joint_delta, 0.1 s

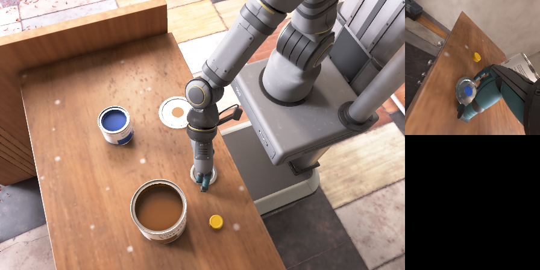R joints -22 9 -11 137 74 32 -119, 363 152 6, 0 -1 -100, 42 91 -1, 44, tips 13 1 98, 12 78 99, 5 37 63. Torso joints 461. Camera 498 385 735, -21 -40 -89, -92 38 5

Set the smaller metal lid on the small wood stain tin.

R502505502502513499486482t500505498i501497501m500500501
